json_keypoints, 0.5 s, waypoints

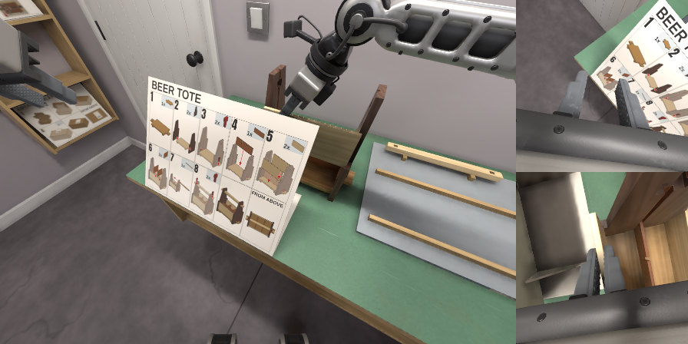R 503 -59 217, 23 41 -88, 88 -48 0, 7. L 391 312 317, 61 11 -78, 18 -98 0, 36. Base. Head 0 49. Camera 118 0 456, 66 0 -75, 0 -100 0
{"right": {"points": [475.8, -108.9, 323.2, 491.3, -52.9, 217.3, 515.1, -66.0, 217.3]}, "left": {"points": [317.7, 298.9, 411.3, 395.8, 284.7, 317.1, 385.9, 339.6, 317.1]}, "base": [0.0, 0.0, 0.000], "head": [0.000, 0.851]}

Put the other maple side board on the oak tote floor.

{"right": {"points": [475.0, -109.4, 273.4, 493.4, -55.1, 167.5, 511.3, -65.0, 167.5]}, "left": {"points": [318.0, 299.0, 410.9, 396.1, 284.8, 316.7, 386.2, 339.7, 316.8]}}
